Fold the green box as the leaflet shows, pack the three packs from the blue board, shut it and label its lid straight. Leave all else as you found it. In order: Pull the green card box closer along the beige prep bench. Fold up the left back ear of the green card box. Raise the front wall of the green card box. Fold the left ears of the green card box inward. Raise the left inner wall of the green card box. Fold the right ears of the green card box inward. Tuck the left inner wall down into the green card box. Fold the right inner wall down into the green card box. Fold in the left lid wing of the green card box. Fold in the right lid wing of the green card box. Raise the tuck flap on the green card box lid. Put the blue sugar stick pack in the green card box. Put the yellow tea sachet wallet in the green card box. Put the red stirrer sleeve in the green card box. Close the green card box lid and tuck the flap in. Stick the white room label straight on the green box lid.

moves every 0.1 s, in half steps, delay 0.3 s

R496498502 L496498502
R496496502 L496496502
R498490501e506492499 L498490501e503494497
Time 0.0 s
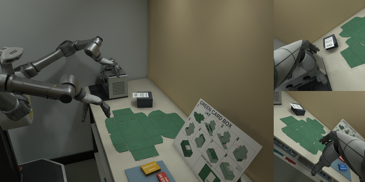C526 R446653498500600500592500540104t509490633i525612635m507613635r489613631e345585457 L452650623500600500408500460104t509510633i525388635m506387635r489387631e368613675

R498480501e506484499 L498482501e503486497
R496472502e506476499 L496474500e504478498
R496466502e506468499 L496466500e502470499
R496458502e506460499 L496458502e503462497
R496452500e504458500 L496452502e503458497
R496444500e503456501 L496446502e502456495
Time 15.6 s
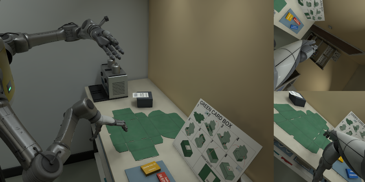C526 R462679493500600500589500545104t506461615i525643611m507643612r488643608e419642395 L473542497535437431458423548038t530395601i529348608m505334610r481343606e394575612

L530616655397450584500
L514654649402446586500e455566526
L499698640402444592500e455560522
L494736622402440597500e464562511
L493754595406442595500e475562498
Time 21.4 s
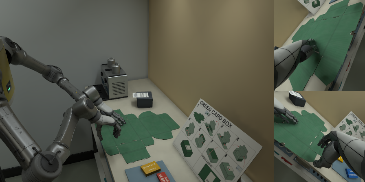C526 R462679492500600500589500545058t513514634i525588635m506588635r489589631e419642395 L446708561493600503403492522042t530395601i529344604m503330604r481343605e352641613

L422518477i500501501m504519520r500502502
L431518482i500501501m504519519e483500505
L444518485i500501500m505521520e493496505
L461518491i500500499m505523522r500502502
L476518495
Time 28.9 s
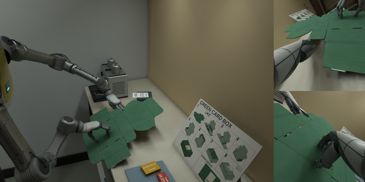C526 R449701520541590514582457538057t513515633i524587635m507587634r489589631e400663416 L463709588509598482430519568039t530395601i529345604m505334610r481344605e367623619

L514508481498522501500
L516506487498518501500
L515504489500514500500
L509502492501510502500
hold
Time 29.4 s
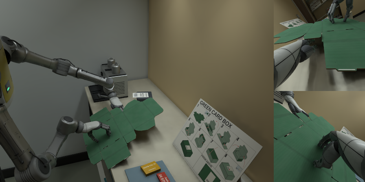C526 R449701520541590514582457538057t513514633i524587635m507587634r489589631e400663416 L466711583506597476445523581039t530395601i529345604m505334610r481344605e377628608

hold
hold
hold
hold
L502502504
hold
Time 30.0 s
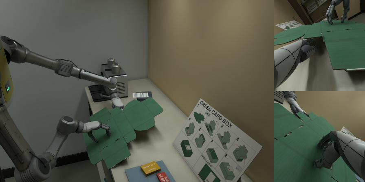C526 R449701520541590514582457538057t513514633i524587635m507587634r489589631e400663416 L467712582504597476449523583039t530395601i529345604m505334610r481344605e381627605

L503502501
hold
hold
R514528498497502512500
R517528499490502528500
R518530501488502538500
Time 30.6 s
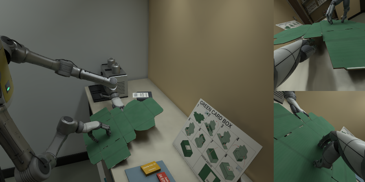C526 R449701520541590514582457538057t513514633i524587635m507587634r489589631e400663416 L467712582504597476449523583039t530395601i529345604m505334610r481344605e381627605

R518530501487502540500e535484520
R513532499487500540500e540482522
R510532498486500539500e534484524 L502496499
R503530497489502529500e521490519 L505486496500508496500
R499530494491500519500e510494513 L508474492501516493500i502495495
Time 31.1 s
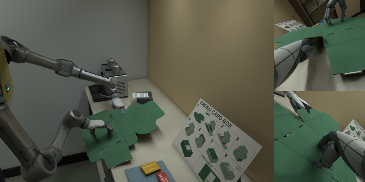C526 R451701521515599506590484541057t512513634i524585634m507585634r489589631e409659420 L467712582504597477449522583038t530395601i527348608m505334610r481344605e381627605

R495528493e503500507 L513466490503524492500i503495494
R495528493496500506500 L515462489506528493500i503495494
L512458486510530493500i504493492
L504456483514530496500i504493492
Rt500501500 L495450478518528501500i503495493e510460518
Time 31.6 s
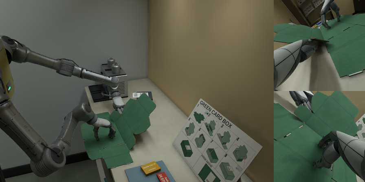C526 R452702521499600500591501541056t512513634i524585634m506585634r489589631e412657423 L469709582505598478460522589038t530395601i527349609m505334610r481344605e385624603

L485448476523522503500i502498497e497456534
L475456478527508502500i502500499e478458551
L468462477528498499500i503496494
L464468476529494496500i504495492
L466472476527494493500
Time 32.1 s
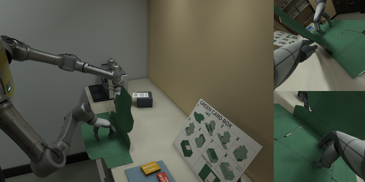C526 R452702521499600501591501541056t512513634i524586634m506585634r489589631e412657423 L468697579502600495481506598039t530395601i528346606m505334610r481344605e385614611

L471480478523496492500i506495491
L475490482515498494500i507495491
L492500492502502499500i508495491
L510508502491508504500i509495491e514502487
L524516511479510507500i509499496
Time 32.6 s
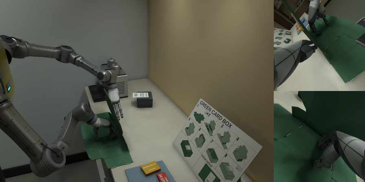C526 R452701521499600501591500541057t512513634i524585634m506585634r489589631e412657423 L461690575506598519473483595040t530396602i525346606m505334610r481344605e378606621

L531522517473512507500i510496491
R495528493 L532530519467512505500i509499494
L532536519466510502500i507496491
L526544519470498500500i504496491
L518548521473484498500i503497495
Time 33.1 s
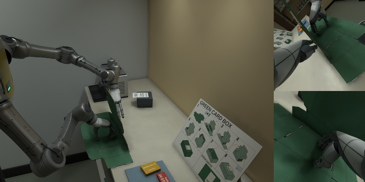C526 R452702521499600501591500541056t512513634i524585634m506585634r489589631e412657423 L465694577503600505479496598041t530396601i531343602m505334610r481344605e383611614

L505548517480474500500
L494544511487468501500i501501502
L488538507491468504500i500501503
L485534506493470505500i500502504
L492524506498476505500i499502504e480510515
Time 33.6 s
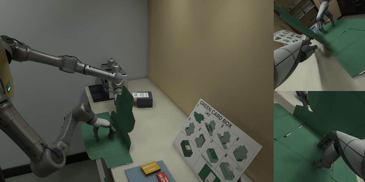C526 R452702521499600501591500541057t512513634i524586634m506585634r489589631e412657423 L470705581504598480468520592043t530396601i535339593m505334610r481344605e386622603

L497514503502484504500i498502504
L500504500501492502500i498502504
Li497502503
Li496501503
Li496501502
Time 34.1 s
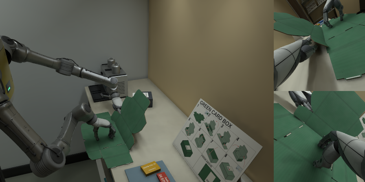C526 R452702521499600501591500541057t512513634i524586634m506585634r489589631e412657423 L468712582504597477448521583041t530396601i533342599m505334610r481344605e381625606

Li497501502
L500500500i498503504
Rt500501500i501502501 Li500502503
R495514493t500499500i501503501m500504501r500501500 Li501501501
R495494493t499496500i501507501m500507501r500505500
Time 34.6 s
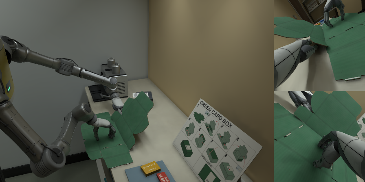C526 R452702521499600501591500541057t512513634i524586634m506586634r489589631e412657423 L468712582504597477447521582040t530396601i528344603m505334610r481344605e381625606

R507474482498500505500t499493500i501509501m500509501r500508500
R522458465502502504500t499493500i500508501m500508501
R535464439505504502500i500504500
R547482421510504502500e506474423
R557496410512504502500e502468414
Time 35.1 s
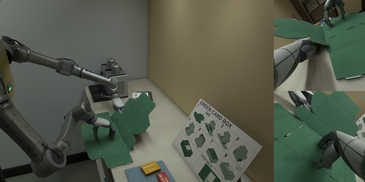C526 R453698518497600500591503541070t512509634i525594635m507594635r489595631e414656420 L468713583504597477447521582039t530395601i529345605m505334610r481344605e381625607

R563500408512504502500e496468415
R561500408512504502500e494468420
R559498409512504502500e492466425
R552506419511504500500e491472439
R544516431508504499500e489480455
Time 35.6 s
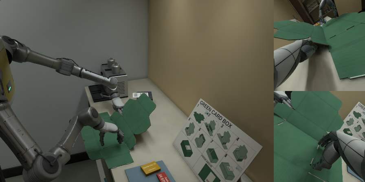C526 R467695498495599509593501538075t511506634i525596635m507597635r489597631e413648398 L468712582504597477447521582039t530395601i529345605m505334610r481344605e381625607

R529530455506504499500
R512538482
R499542498
R496534502
R490536498498502501500
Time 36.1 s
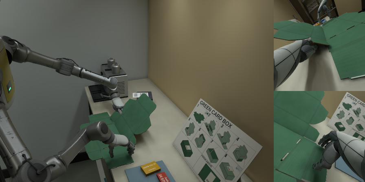C526 R479700481495598517594499535075t511506634i525596635m507597635r489597631e410645388 L468712582504597477447521582039t530395601i529345605m505334610r481344605e381625607

R485536496500506500500
R482536493501508502500m499501501
R477536492503512501500
R475536493502514499500m497499502
R472536495502512499500t499495501m497497502
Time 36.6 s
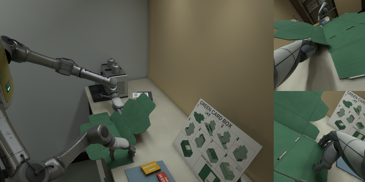C526 R479701481496599516594498533074t511507633i525596635m508598634r489597631e409646389 L468712582504597477448522582039t530395601i529345605m505334610r481344605e381625606

R477536497503510501500t499492501m497495502
Rt498488501m496492501
Rt498486500m496490500
Rt497484499m497489500
R484538498t497482499m498489500
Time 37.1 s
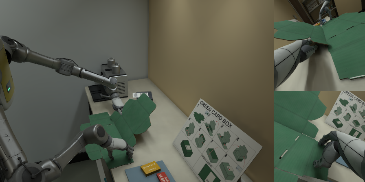C526 R476701479498599517596498527070t513514634i525596635m508603636r489597631e406648389 L468712582504597477447521582039t530395601i529345605m505334610r481344605e381625606

R480538498t497481499
R474538496501508502500t497480499m499489501
R471538493501510502500t497479498
R470538491503510501500t497479498
R472538490503510501500t497480498
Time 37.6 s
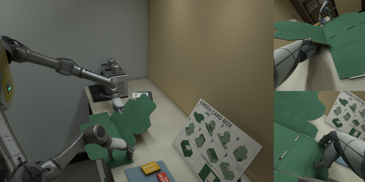C526 R476701480498599517596498526070t512512634i525596635m505599635r489597631e405649389 L468712583504597477447521582039t530395601i529345605m505334610r481344605e381625607

R474538490501508502500
R477538492501506502500
Rt498484497m500498501
R489538496t498484497m500500501
R496538500503498501500t499500500i500496501m501501501
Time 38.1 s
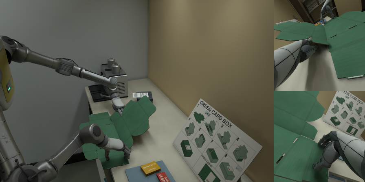C526 R473701479499599517598498520073t511505635i525596635m505592635r489597631e402651389 L468712583504597477447522582039t530395601i529345605m505334610r481344605e381625607

R503538501503496501500t500511500i500492500m501501500
R505536502502496499500t500518500i499490500m501501501e503502507
R507536501t501518501i499494500e499504507
Rt501515501i500501500m501504502
Rt501513501i500505500m501506502
